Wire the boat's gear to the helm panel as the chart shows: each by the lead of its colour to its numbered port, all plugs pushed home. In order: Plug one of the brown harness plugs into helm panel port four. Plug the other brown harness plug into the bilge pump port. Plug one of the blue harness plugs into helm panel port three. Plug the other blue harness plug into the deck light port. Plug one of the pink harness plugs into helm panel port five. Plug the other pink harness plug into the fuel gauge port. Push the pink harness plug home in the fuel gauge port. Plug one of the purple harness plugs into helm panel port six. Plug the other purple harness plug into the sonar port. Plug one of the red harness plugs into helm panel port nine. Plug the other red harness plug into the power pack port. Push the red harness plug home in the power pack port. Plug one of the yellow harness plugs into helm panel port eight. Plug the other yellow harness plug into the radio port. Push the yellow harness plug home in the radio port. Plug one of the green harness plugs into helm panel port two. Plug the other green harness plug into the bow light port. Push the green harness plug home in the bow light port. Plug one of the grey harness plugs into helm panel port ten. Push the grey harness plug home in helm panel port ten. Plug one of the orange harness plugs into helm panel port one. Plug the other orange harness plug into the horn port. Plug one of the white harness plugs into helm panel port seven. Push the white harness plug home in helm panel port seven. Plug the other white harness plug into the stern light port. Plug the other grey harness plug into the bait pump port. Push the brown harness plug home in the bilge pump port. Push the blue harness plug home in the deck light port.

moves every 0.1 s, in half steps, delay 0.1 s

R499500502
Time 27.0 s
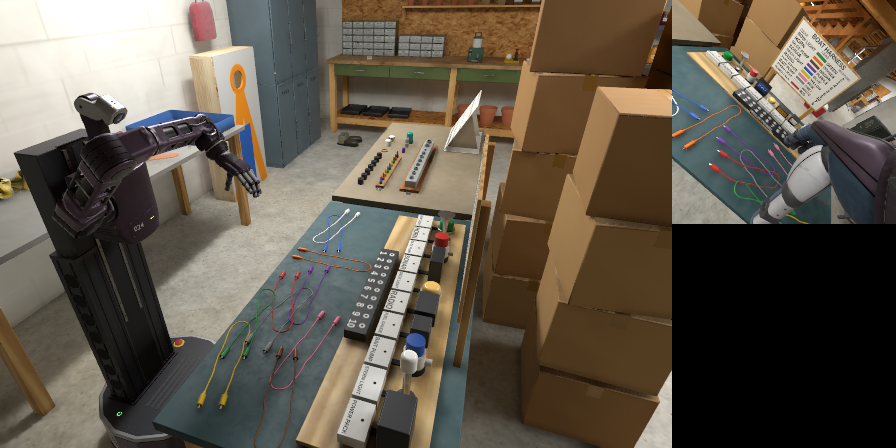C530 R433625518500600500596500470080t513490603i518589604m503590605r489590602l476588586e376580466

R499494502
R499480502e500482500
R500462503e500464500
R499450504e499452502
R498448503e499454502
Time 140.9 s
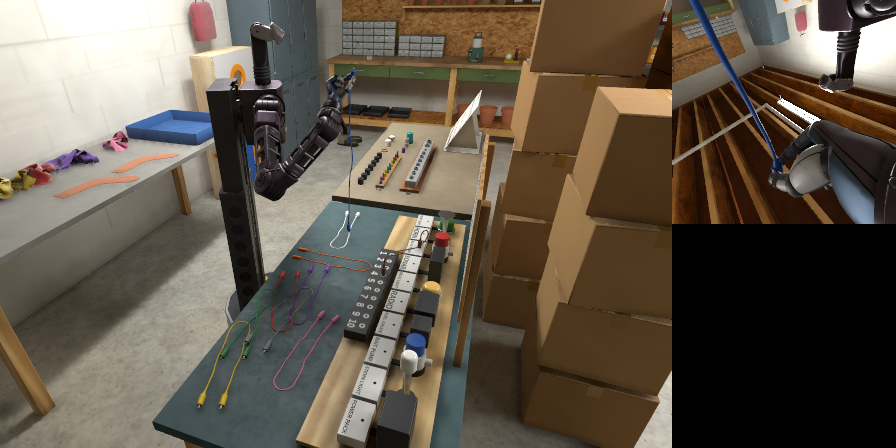C530 R514564594572438530445474579002t513528605i514550606m505537554r492536548l482534544e446640559

hold
Rt502509497
hold
hold
hold
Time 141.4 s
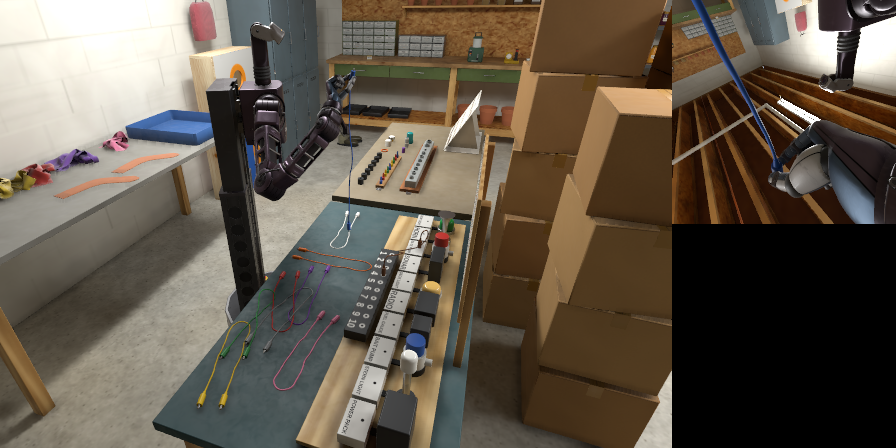C530 R514564594572438530445474579002t513528605i514550606m505537554r492536548l482534544e446640559

hold
hold
hold
hold
hold
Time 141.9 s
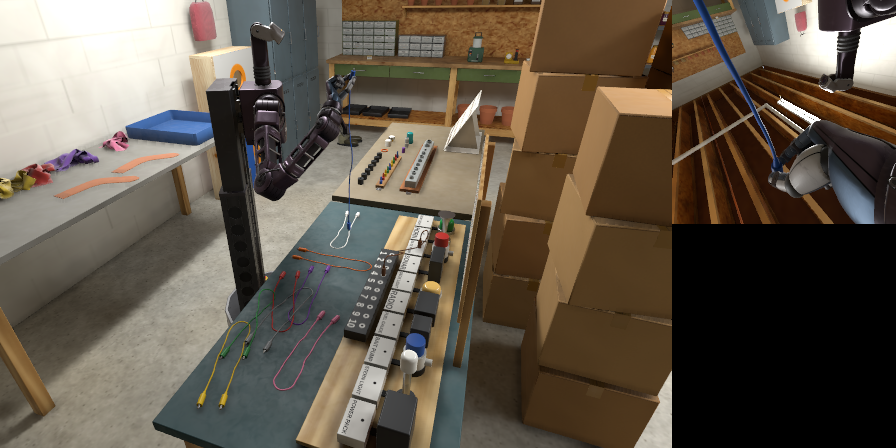C530 R514564594572438530445474579002t513528605i514550606m505537554r492536548l482534544e446640559

hold
hold
hold
hold
hold
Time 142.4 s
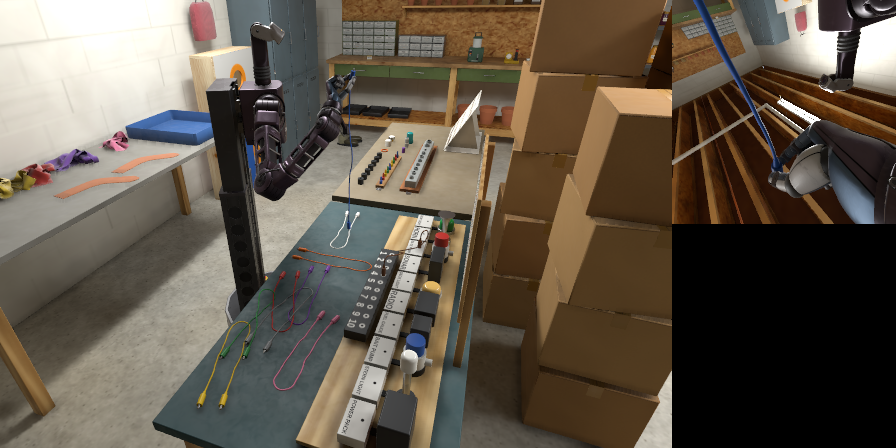C530 R514564594572438530445474579002t513528605i514550606m505537554r492536548l482534544e446640559

hold
hold
hold
hold
hold
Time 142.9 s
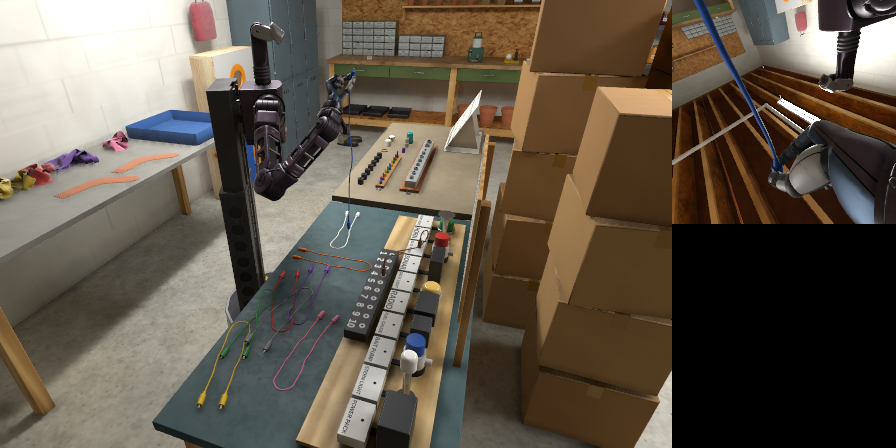C530 R514564594572438530445474579002t513528605i514550606m505537554r492536548l482534544e446640559

hold
hold
hold
hold
hold
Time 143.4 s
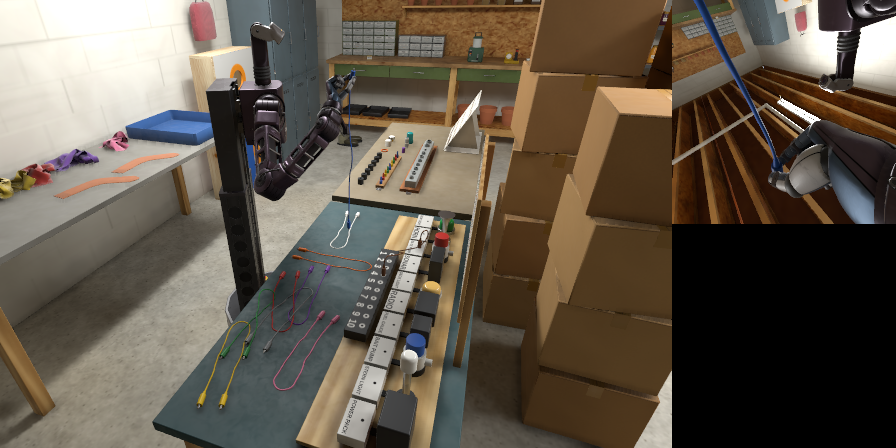C530 R514564594572438530445474579002t513528605i514550606m505537554r492536548l482534544e446640559

hold
hold
R502500504504500508500
R507500505510498514500
R515502506515498520500
R523506506519498526500
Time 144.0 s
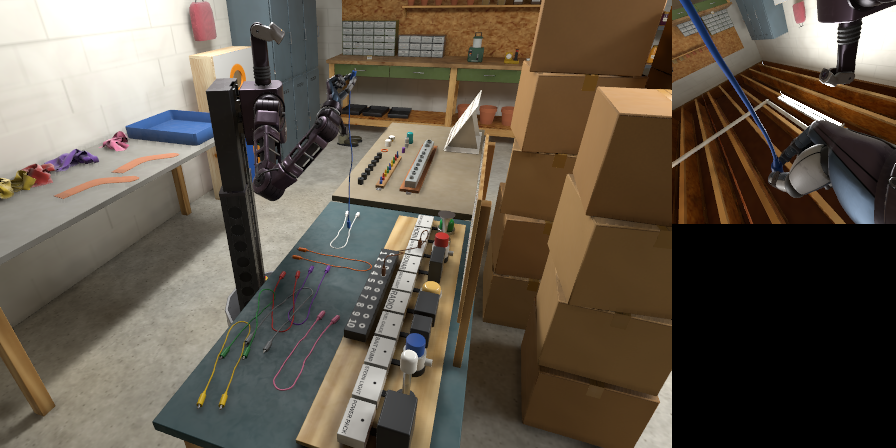C530 R515564594577442527447465577002t513528605i514550606m505537554r492536548l482534544e445640559

R527508507522498531500
R527512504524496532500
R525516503524496532500
R526520501525498530500
R522524501525498530500
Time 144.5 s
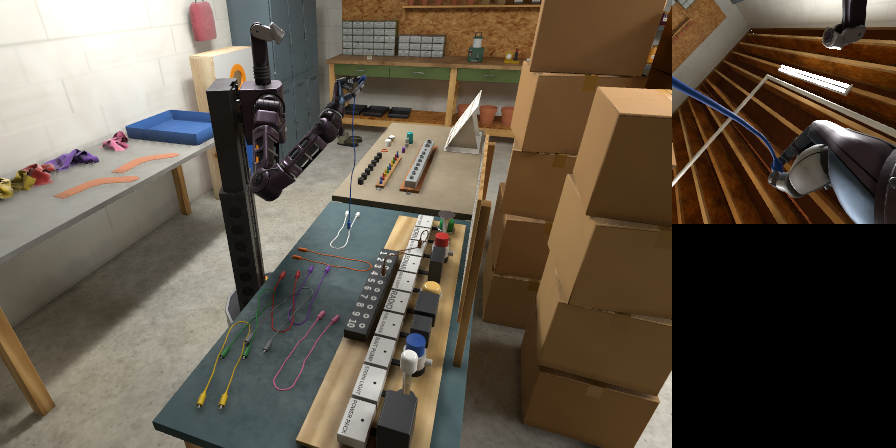C530 R523568594590460519458437565002t513528605i514550606m505537554r492536548l482534544e443640559

R518528498525498530500
R515530496526498529500
R513530495526498529500
R511532495527498527500
R509534494527498527500
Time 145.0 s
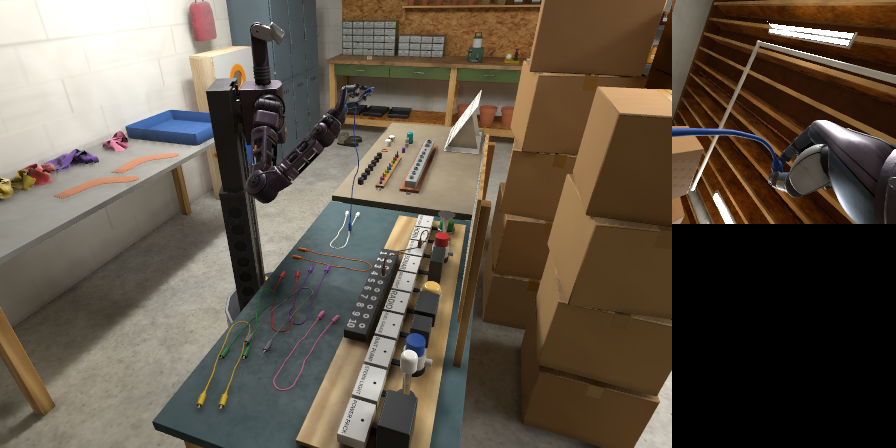C530 R527577593597480514476415546002t513528605i514550606m505537554r492536548l482534544e439643561

R506534495527500527500
R506534492527500527500
R506534492530500526500
R505534489530500526500
R505536489529502525500
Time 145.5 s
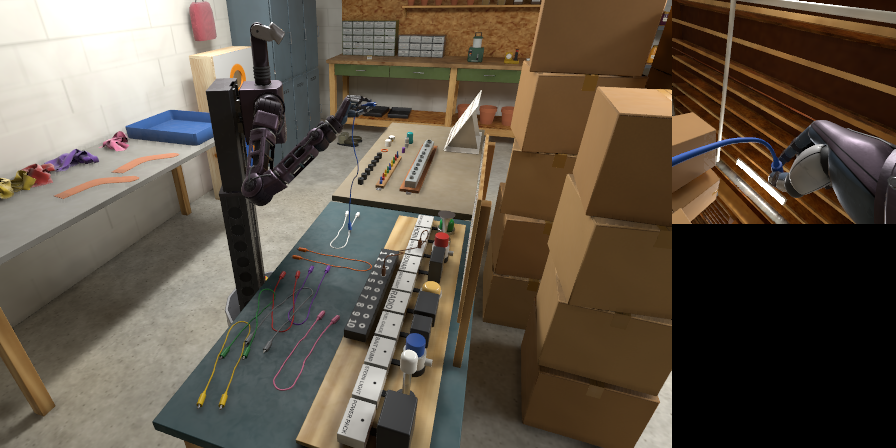C530 R528586590599500512498402522002t513528605i514550606m505537554r492536548l482534544e434647564

R504536488529502525500
R505536486531504525500
R506536485533504523500
R506536485533504523500
R506536485531506522500
